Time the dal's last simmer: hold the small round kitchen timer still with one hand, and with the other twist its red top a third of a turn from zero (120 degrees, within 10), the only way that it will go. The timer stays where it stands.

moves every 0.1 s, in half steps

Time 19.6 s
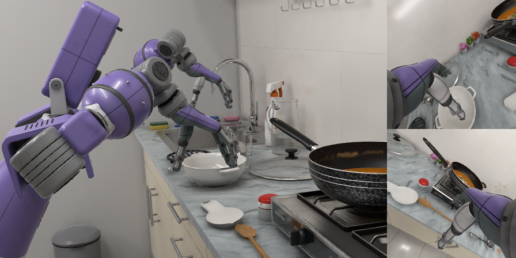C510 R502568530500600500598500522096t515488623i521606624m504606625r487607622e436548468 L510555651500600500402500478096t515512623i521394624m504394625r487393622e440542695

hold
Lm500502500
Li498500500m500519499r500511501
Li496500500m500544485r500542494
Li495500500m501556462r502564467
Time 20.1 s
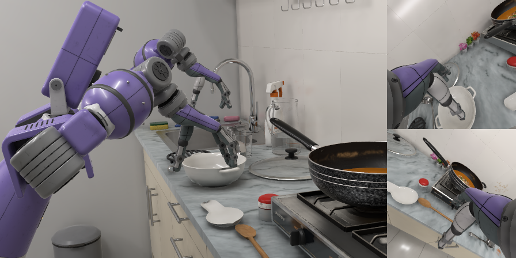C510 R502568530500600500598500522096t515488623i521606624m504606625r487607622e436548468 L510555651500600500402500478093t515512623i519394624m504414623r487408622e440542695

Lm502543456r503553447
Li498500500m502519467
Lr501503475
Lm501501493r500500492
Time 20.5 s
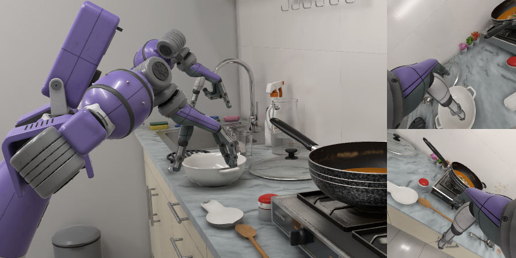C510 R502568530500600500598500522096t515488623i521606624m504606625r487607622e436548468 L510555651500600500402500478072t515512623i516395624m506456578r490460569e440542695

Lm500500496r500499496
Rm500498500 Lr500500498
Ri498500500m500481499r500489501
Ri496500500m500456485r500458494
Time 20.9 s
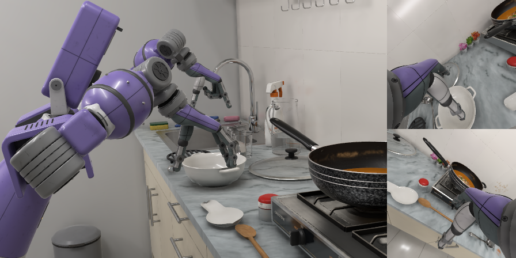C510 R502568530500600500598500522096t515488623i520606624m504595625r487600622e436548468 L510555651500600500402500478072t515512623i516395624m506456575r490460566e440542695

Ri495500500m502444462r502436467
Rm502457456r503447447
Ri498500500m502481467r502475456
Rm501495486r501496477
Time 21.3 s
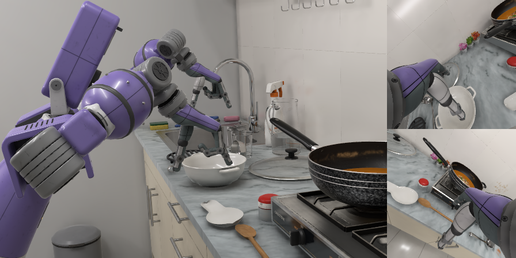C510 R502568530500600500598500522071t515488623i516604624m506544580r490540573e436548468 L510555651500600500402500478072t515512623i516395624m506456575r490460566e440542695

Rm500498493r500499493
Ri499499500m500500495r500500495
R505502509500492500500t500505501i499496501r500501496 L501506492496496498500t500495501i500504501
R514508521498482498500 L502518478491490493500
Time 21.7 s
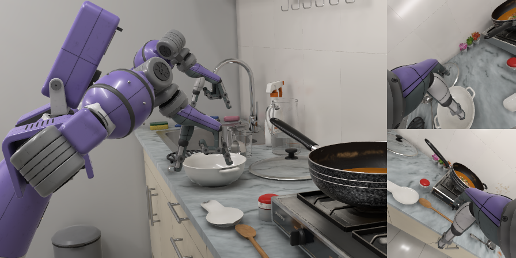C510 R502569531500600500597500526068t515490624i515603625m506544574r490540566e436547468 L510556649501600498403501476068t515510624i516397625m506456575r490460566e440542695

R525514537496468498500t500505501i500493501 L505532464483484490500t500496501i500504501
R532516547496458498500t500503501i500496501 L506540454479480486500t500496501i500505501
R537518556494450497500t500513502i501486502m500500499r500500499 L507548444475478484500t500487502i500514502m500500498r500500499
R538522560494446495500t500503500i500499500m500500501r500499500 L508552440472476481500t500497500i500504500m500500499r500500499
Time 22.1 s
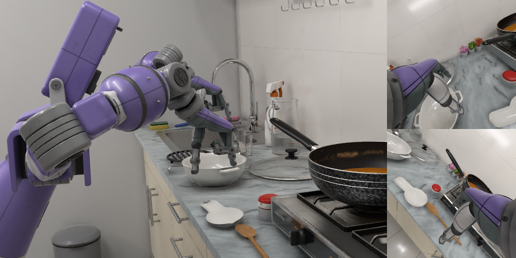C510 R508572540502600496587500550059t515496625i515596626m506544574r490540566e439538472 L512563641511598486407505464059t515504625i516404626m506456574r490460566e442547695

R540522562496444496500t500509501i500491501m500500499r500500499 L510554439472474481500t500491501i500509501
R542522562496446496500t501520501i501480500m500500497r500500497 L510554439471474483500t500480500i500520500m500500497r500500497e521528490
R542522560496444496500t500498499i500503499m500499500r500500501 L510556437469474483500t500502499i500497499m500500501r500500501
R540524560496444496500m500500501r500500501 L510556439470472481500
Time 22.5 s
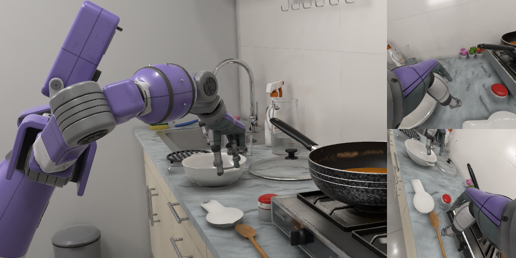C510 R517577554507600494557501582041t516508626i515585627m506543573r490540565e450530481 L515576626530590468418508444042t515492626i515415627m506456573r490460565e447554693

R540526560496444496500t499486498r500500502 L512558439472472481500i500484499
R542526560494444495500i500506499 L514558439472472481500
R543528558494444495500 L516558441472474481500
R540530560494444495500 L518560439472474481500e541552452
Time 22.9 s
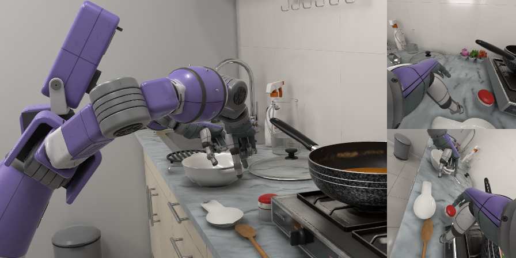C510 R526582567512599493520504598058t515497624i515596625m506544574r490540566e465530492 L518587613549577459431505428057t515502624i515403626m506456575r490460566e455564686

R539532556496446496500 L519560444472474481500e537552447
R539534554496444496500 L521562444472472481500e536558443
R537536550496448496500e564536566 L523558450471474483500
R532536545496452496500e557548560 L524554456475478486500
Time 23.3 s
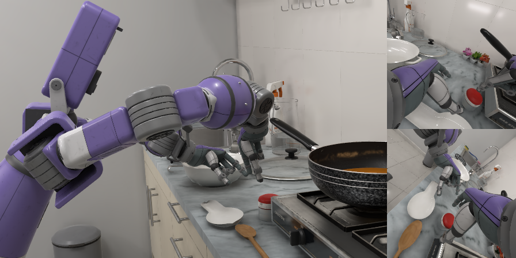C510 R534589578516599496482507598058t515497624i515596625m506544574r490540566e479536506 L524599601565561456446497416057t515502624i515404626m506456575r490460566e462575674

R527532535496460496500e545550551 L523544466479482486500e509572453
R520530524496470498500e534540541 L522536476485484489500e500576462
R513520513498480498500 L515524487491490493500e496552476
R505508507
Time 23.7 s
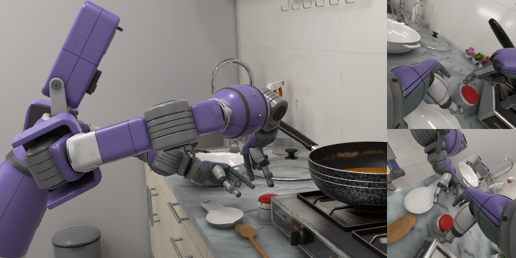C510 R538595583518598498462509592058t515497624i515596625m506544574r490540566e486544515 L528606597573553457454492412057t515502624i515404626m506456575r490460566e463588666

hold
hold
R502502500i500499500 L502502500t500498500i500499499
R509512509t500505500i500495500 L511516493498498500500t500495500i500503499e497522488
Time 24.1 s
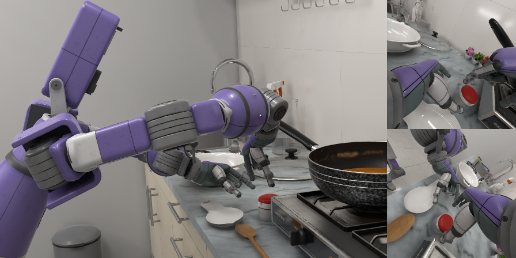C510 R538595583519598498463509592057t515497624i515595625m506544574r490540566e486544515 L528606597573552457454492412057t515501624i515404625m506456575r490460566e463589666

R516524518 L522532484i500504500e495542473
R522536520t500505500e517528528 L532542477t500498500i500502500e491556463
R522546518t500508501i500491501r500500499e518546522 L539544474t500491501i500509501m500500499r500500499e496546459
R517548510t500501500i500499500r500500501e515552511 L541540474t500499500i500502500m500501500r500500499
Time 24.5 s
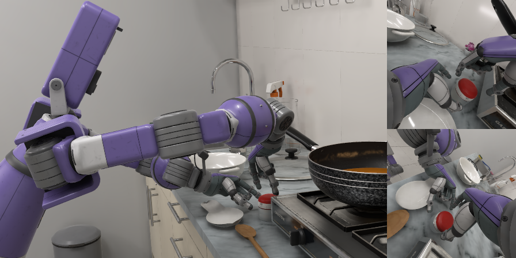C510 R542603587518598498463509592046t515505625i515588626m506544574r490540566e489550520 L535614592574552457455491411046t515495625i516410626m506456574r490460566e462598659

R512544503i500501500r500500501e510544505 L538530478r499500500e502508480
R508534501r500500501e506532501 L530518483r500500501e505502472
R504524500e504524500 L521510486e504500476
L513506491
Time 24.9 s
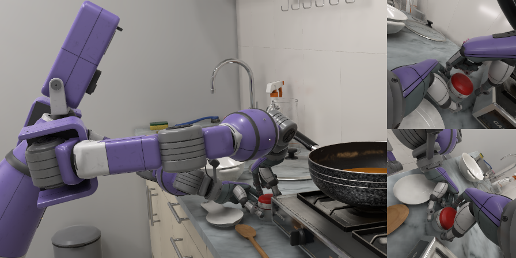C510 R544609587519598498463509592049t515503625i515591625m506544574r490540567e491557521 L541618588574552457455491411049t516497624i515409625m506457575r490460566e463599653

R500504498
R500500500
hold
Rt500502500i500498500 Lt499497500i499503500
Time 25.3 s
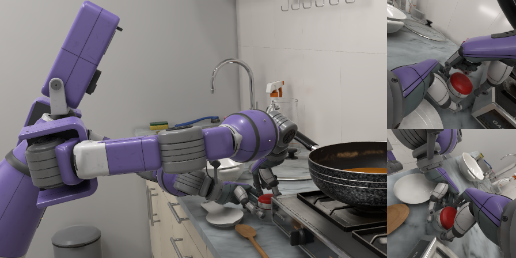C510 R544610587519598498463509592049t515503624i515591625m506544574r490540567e491558521 L542618588574552457455491411049t516497624i515409625m506457575r490460567e463599653

Rt500508500i500492500 Lt499491500i499508500
Rt500511500i500488500 Lt500497500i500502500
Ri500491500r500500499 Lt501488500i501511500m500500498r500500498
Rt500498500i500501500 Lt501474497i502525497m500500497r500500497
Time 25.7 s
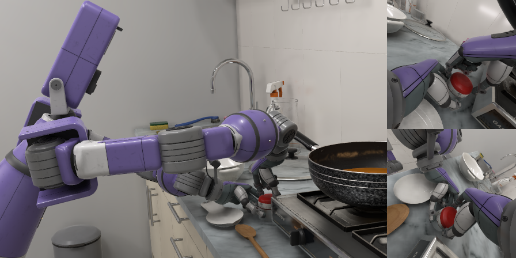C510 R544609587519598498463509592039t515510625i515583626m506544574r490540566e491558521 L542618588574552457455491411040t515491624i515415626m506457574r490460566e463599653

Rt501515499i501484499m500500499r500500498 Lt503459491i504539491m500500497r500500497
Rt502531494i503468493m500500497r500500497 Lt503458489i504539489m500500497r500500497
Rt504543488i505457487r500500497 Lt504456487i505542487m500500497r500500497
R500500500500504500500m500500497r500500497 Lt504458487i504541487m500500497r500500497
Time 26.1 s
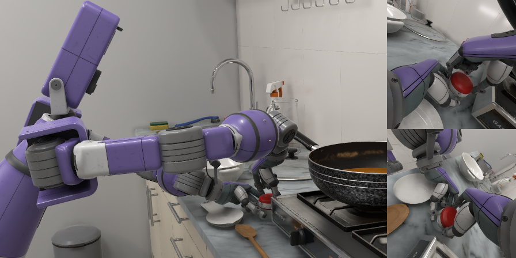C510 R544609587519598498463509592036t516512624i514581625m506544571r490540563e491558521 L541618588574552457455491411034t515486625i521418626m506457570r490460562e463599653

R500500502498522502500t504543487i506457486m500500497r500500497 Lt504462489i502537489m500500497r500500497
R500502502497542506500t501540489i505460488m500500497 Lt503467491i497534491m500500497r500500497
R502500500499562508500t503534492i504466491m500500497r500500497 L500502502502498500500t504473495i503527495m500500497
R504498500499576510500t502526495i505473495m500500497 Lt503481497i501519497m500500497r500499497
